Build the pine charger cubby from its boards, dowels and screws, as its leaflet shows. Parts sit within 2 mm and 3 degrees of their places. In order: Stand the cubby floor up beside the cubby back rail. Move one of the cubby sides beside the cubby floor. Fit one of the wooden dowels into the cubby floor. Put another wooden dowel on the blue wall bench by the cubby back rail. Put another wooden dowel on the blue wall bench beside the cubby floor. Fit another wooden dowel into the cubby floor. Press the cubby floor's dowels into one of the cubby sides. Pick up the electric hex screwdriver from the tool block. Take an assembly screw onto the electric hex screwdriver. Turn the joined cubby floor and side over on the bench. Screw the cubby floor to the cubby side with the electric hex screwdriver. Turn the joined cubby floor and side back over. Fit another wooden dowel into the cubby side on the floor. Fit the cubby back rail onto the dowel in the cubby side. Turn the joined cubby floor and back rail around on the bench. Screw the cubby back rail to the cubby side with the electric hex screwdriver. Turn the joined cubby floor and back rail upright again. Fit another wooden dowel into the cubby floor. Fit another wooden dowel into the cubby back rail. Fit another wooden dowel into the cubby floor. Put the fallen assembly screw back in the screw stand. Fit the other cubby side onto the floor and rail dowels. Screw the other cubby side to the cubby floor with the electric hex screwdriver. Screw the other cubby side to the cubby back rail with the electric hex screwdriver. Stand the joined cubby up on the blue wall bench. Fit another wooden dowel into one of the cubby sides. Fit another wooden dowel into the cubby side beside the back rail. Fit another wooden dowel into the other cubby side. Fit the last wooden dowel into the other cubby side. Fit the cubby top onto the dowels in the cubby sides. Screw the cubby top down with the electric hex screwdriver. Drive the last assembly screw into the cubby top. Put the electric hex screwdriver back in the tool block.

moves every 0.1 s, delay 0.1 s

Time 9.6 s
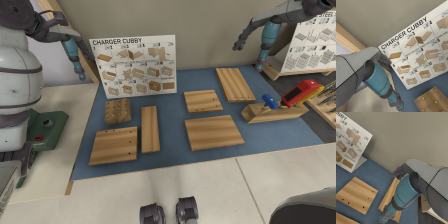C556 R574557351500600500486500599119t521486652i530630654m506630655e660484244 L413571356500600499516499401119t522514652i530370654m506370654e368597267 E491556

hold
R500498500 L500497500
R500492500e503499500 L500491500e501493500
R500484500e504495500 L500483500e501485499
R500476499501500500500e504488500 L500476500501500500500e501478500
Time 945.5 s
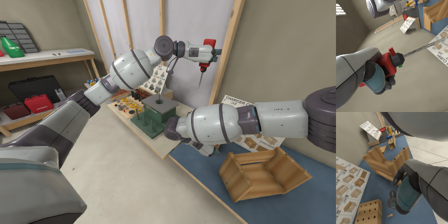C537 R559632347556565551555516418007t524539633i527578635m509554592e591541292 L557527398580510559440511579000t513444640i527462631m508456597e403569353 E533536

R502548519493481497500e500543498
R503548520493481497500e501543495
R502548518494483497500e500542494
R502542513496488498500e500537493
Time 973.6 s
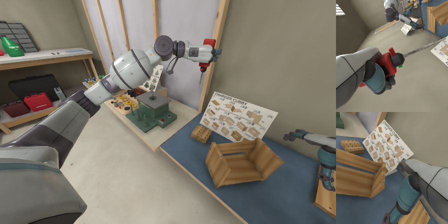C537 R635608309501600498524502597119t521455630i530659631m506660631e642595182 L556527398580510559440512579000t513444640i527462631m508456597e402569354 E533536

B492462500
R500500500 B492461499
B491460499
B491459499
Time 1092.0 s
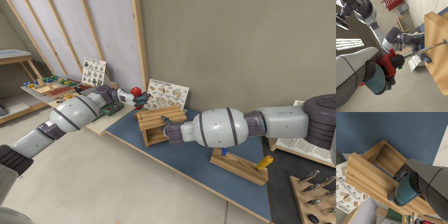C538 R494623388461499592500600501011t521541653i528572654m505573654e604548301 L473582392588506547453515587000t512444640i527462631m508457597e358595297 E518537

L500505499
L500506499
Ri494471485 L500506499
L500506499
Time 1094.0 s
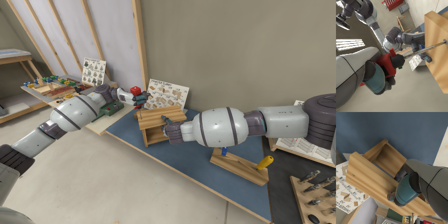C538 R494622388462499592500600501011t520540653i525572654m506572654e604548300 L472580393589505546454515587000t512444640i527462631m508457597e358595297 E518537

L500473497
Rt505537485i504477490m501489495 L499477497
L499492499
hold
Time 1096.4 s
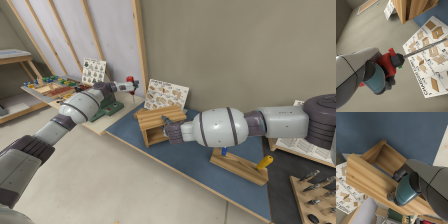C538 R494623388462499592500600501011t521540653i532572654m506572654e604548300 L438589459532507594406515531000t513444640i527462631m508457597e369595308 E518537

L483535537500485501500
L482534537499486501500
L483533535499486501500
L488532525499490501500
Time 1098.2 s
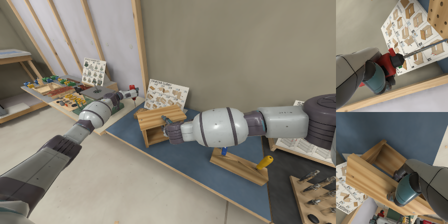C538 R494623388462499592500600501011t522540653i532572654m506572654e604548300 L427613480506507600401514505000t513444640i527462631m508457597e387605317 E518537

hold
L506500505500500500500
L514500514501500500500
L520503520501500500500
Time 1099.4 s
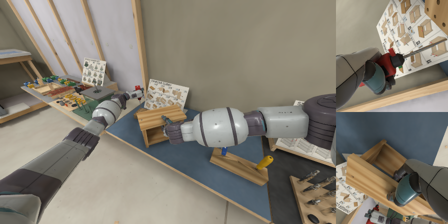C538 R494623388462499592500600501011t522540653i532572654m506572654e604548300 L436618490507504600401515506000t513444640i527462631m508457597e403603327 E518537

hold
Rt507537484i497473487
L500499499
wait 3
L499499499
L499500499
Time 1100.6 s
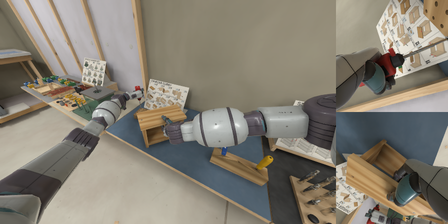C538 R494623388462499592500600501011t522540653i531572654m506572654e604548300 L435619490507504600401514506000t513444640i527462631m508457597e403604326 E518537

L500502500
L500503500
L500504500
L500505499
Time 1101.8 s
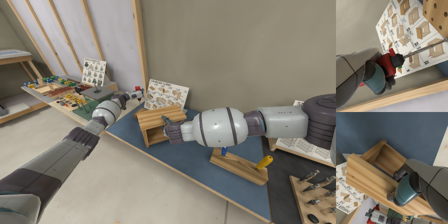C538 R494623388462499592500600501011t522540653i531572654m506572654e604548301 L435620490506506600401514506000t513444640i527462631m508457597e403603327 E518537

hold
hold
hold
hold
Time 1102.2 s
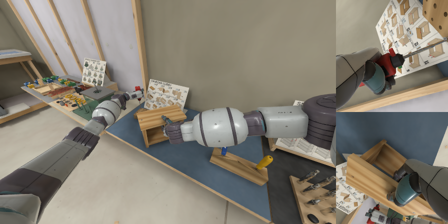C538 R494623388462499592500600501011t522540653i531572654m506572654e604548301 L435620490507506600401514506000t513444640i527462631m508457597e403603327 E518537

hold
hold
hold
hold
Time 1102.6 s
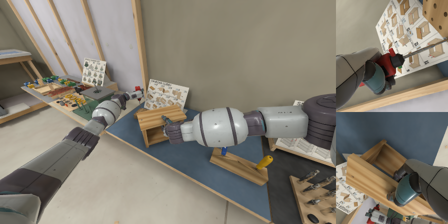C538 R494623388462499592500600501011t522540653i531572654m506572654e604548301 L435620490507506600401514506000t513444640i527462631m508457597e403603327 E518537

hold
hold
hold
hold
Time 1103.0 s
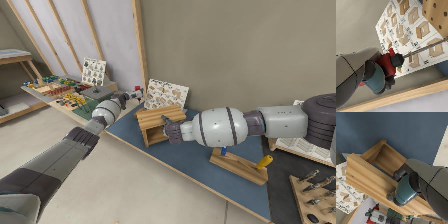C538 R494623388462499592500600501011t522540653i531572654m506572654e604548301 L435620490507506600401514506000t513444640i527462631m508457597e403603327 E518537

hold
hold
hold
hold
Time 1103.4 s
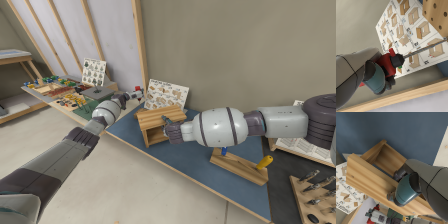C538 R494623388462499592500600501011t522540653i531572654m506572654e604548301 L435620490507506600401514506000t513444640i527462631m508457597e403603327 E518537

hold
L501501499
L501497498
Rt508537484m501489495
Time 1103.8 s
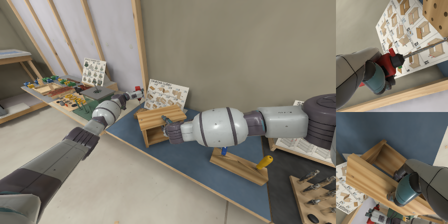C538 R494623388462499592500600501011t522540653i531572654m506572654e604548301 L435620490507506600401514506000t513444640i527462631m508457597e403603327 E518537

L500497499
hold
hold
L500501499
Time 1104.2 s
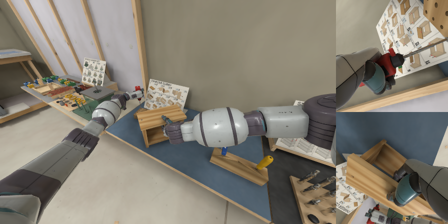C538 R494623388462499592500600501011t522540653i531572654m507572654e604548300 L435619489506505600401514506000t513444640i527462631m508457597e403604326 E518537

L500502499
L500503499
L500503500
L500504500
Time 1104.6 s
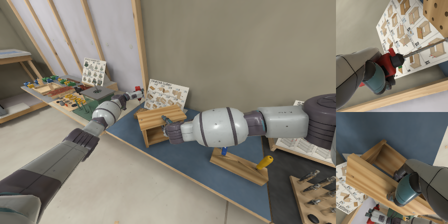C538 R494623388462499592500600501011t522540653i532572654m507572654e604548300 L435620489506505600401515506000t513444640i527462631m508457597e403604326 E518537

L500505500
hold
hold
hold
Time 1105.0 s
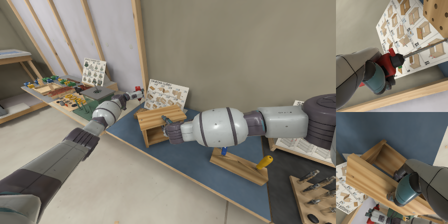C538 R494623388462499592500600501011t522540653i532572654m507572654e604548301 L435620490506506600401514506000t513444640i527462631m508457597e403603327 E518537

L500501500
L500497500
hold
L500497500
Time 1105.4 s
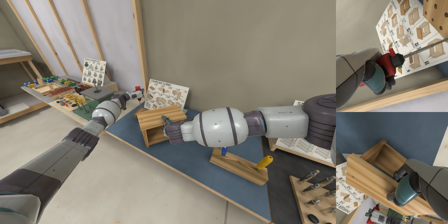C538 R494623388462499592500600501011t522540653i532572654m507572654e604548300 L435620490507506600401514506000t513444640i527462631m508457597e403603326 E518537

hold
hold
L500500499
L500502499
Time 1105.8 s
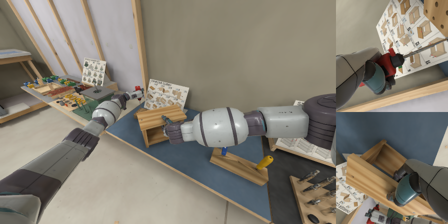C538 R494623388462499592500600501011t522540653i532572654m507572654e604548300 L435619490506505600401514506000t513444640i527462631m508457597e403604326 E518537

L500503500
L500503500
L500504500
L500505500
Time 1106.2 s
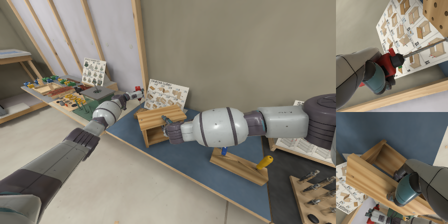C538 R494623388462499592500600501011t522540653i532572654m507572654e604548301 L435620490507505600401515506000t513444640i527462631m508457597e404604327 E518537

hold
hold
hold
hold
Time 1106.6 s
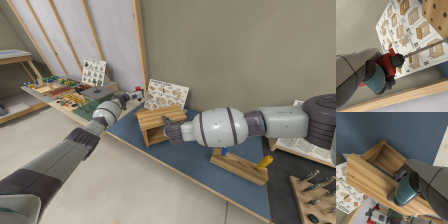C538 R494623388462499592500600501011t522540653i532572654m507572654e604548301 L435620490506506600401515506000t513444640i527462631m508457597e404603327 E518537

L500500499
L500499499
L500497499
L500495500
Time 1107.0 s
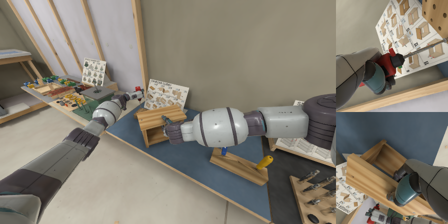C538 R494623388462499592500600501011t522540653i532572654m507572654e604548300 L435620490506506600401514506000t513444640i527462631m508457597e403604327 E518537

Rt509538483m500490496 L499491500
L500488500
L500486499
L500483499
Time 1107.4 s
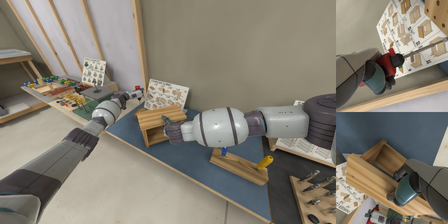C538 R494623388462499592500600501011t522540653i532572654m507572654e604548300 L435618490506505600401514506000t513444640i527462631m508457597e403603326 E518537

L499480499
L500480500
L500481500
L500482500
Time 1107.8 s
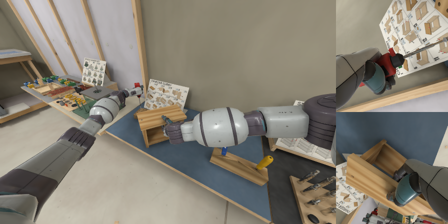C538 R494623388461499592500600501011t522540653i532572654m507572654e604548300 L435611490506504600401515506000t513444640i527462631m508457597e399602326 E518537

L500483499
L500486499
L500491499
hold
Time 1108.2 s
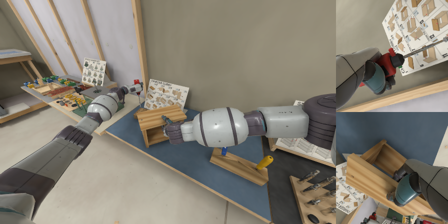C538 R494623388461499592500600501011t522540653i532572654m507572654e604548300 L436604490506504600401514506000t513444640i527462631m508457597e397599326 E518537

hold
hold
L511484488499504500500
L521470476499507500500
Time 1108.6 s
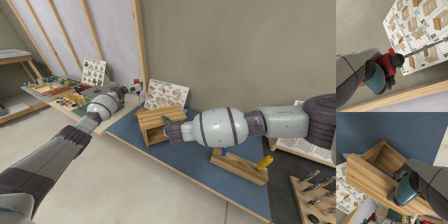C538 R494623388461499592500600501011t522540653i532572654m507572654e604548300 L436603489507505600401515506000t513444640i527462631m508457597e396599326 E518537

L527461468499509500500
L527464468499510500500
L527463469499510500500
L527463470499510500500
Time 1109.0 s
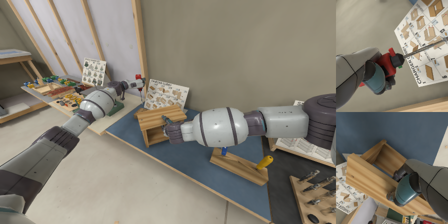C538 R494623388461499592500600501011t522540653i532572654m507572654e604548301 L447589477519505598403515518000t513444640i527462631m508457597e386596321 E518537

L527463470499510500500
L527463470499511500500
L528464469499511500500
L529465468500511500500
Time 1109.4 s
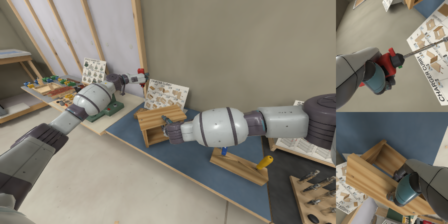C538 R494623388461499592500600501011t522540653i532572654m507572654e604548300 L458574465531505595406515530000t513444640i527462631m508457597e378590319 E518537

L531469467499511500500
L531473466499511500500
L533478464499512500500
L535485462499513500500
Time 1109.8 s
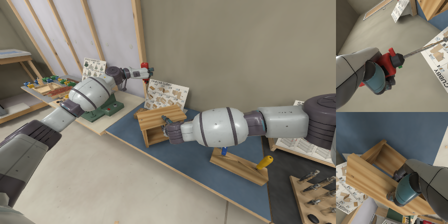C538 R494623388461499592500600501011t522540653i532572654m507572654e604548300 L471562451544505589411515543000t513444640i527462631m508457597e374585318 E518537

L536490462499513500500
L536494461499513500500
L536498461499513500500
L536499461500513500500
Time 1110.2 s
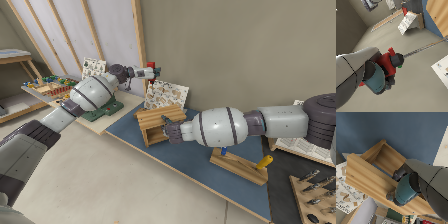C538 R494623388461499592500600501011t522540653i532572654m507572654e604548300 L487559435559506580420516558000t513444640i527462631m508457597e373585318 E518537

L537499462500513500500
L536500463499513500500
L529506470499510500500
L519512479499507500500
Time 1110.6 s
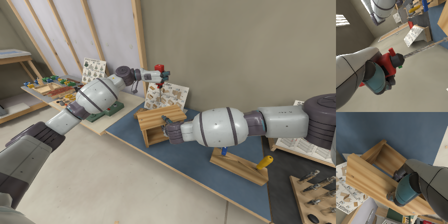C538 R494623388461499592500600501011t522540653i532572654m507572654e604548300 L502559419572505569431516570000t513444640i527462631m508457597e376588319 E518537

L510510489499504500500
hold
hold
hold
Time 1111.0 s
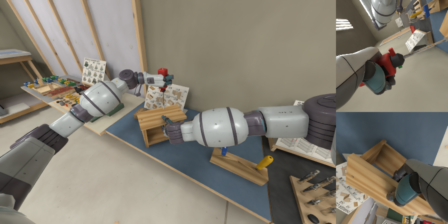C538 R494623388461499592500600501011t522540653i532572654m507572654e604548300 L505563415575505566434517573000t513444640i527462631m508457597e377591319 E518537

L515500502500501501500
L529501505501500501500
L539503507
L539502506500500501500
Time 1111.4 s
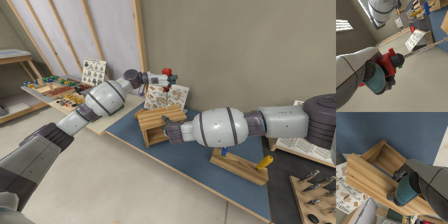C538 R494623388461499592500600501011t523540653i532572654m507572654e604548300 L513563416575505566434516574000t513444640i527462631m508457597e382592321 E518537

L538501505500500501500
L535502506501500501500
L528506504
L520508503
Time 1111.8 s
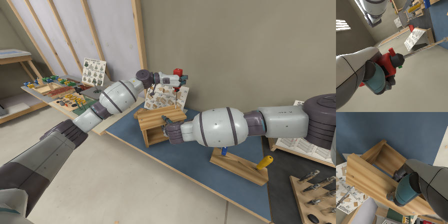C538 R494623388462499592500600501011t522540653i532572654m507572654e604548301 L528564419576504565435515574000t513444640i527462631m508457597e393593328 E518537

L510506501
hold
hold
hold
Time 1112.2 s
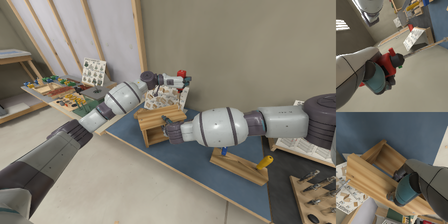C538 R494623388461499592500600501011t522540653i532572654m507572654e604548300 L532567420575504566435515574000t513444640i527462631m508457597e397594329 E518537

hold
L500500500500499501500
hold
L501501499
L502503499499500501500
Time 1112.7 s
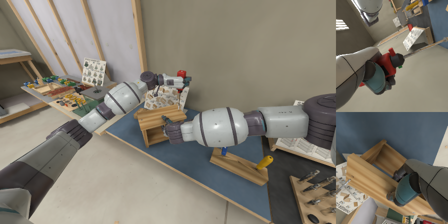C538 R494623388461499592500600501011t522540653i532572654m507572654e604548300 L532567420575504566434514574000t513444640i527462631m508457597e397594329 E518537

L502504499
L501503499
L501502499
hold
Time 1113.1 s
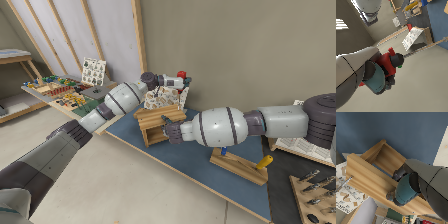C538 R494623388461499592500600501011t522540653i532572654m507572654e604548300 L532568420575504566434514574000t513444640i527462631m508457597e397594329 E518537

L500499500
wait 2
L500501500
L500503500
L499505499
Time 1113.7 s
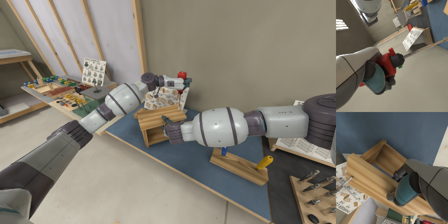C538 R494623388461499592500600501011t522540653i532572654m507572654e604548300 L532569420575504566434514574000t513444640i527462631m508457597e397595329 E518537

L499504499
hold
hold
hold
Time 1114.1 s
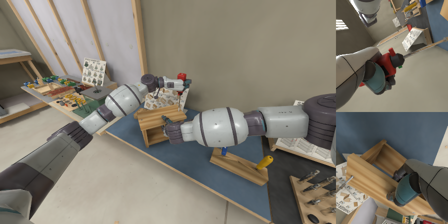C538 R494623388461499592500600501011t522540653i532572654m507572654e604548300 L532571419575504566434514574000t513444640i527462631m508457597e397596328 E518537

hold
hold
L500500499
hold
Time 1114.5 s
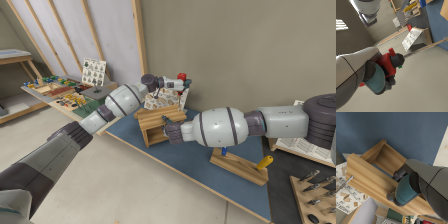C538 R494623388461499592500600501011t522540653i532572654m507572654e604548300 L532571419575504566434514574000t513444640i527462631m508457597e397596328 E518537

hold
hold
L500503500
L500506500
L501508500
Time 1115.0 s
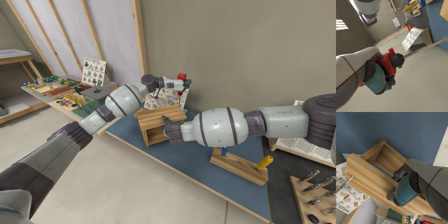C538 R494623388461499592500600501011t522540653i532572654m507572654e604548300 L532571419575504566434514574000t513444640i527462631m508457597e397596328 E518537

L500508499
L500508499
L500507500
L501507500
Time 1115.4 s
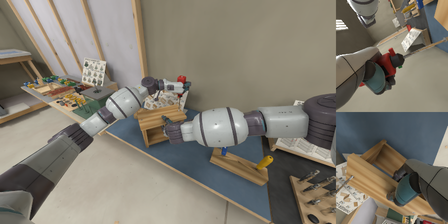C538 R494623388461499592500600501011t522540653i532572654m507572654e604548301 L532575419575504566434514574000t513444640i527462631m508457597e397598327 E518537

hold
L500507500
hold
L500507500
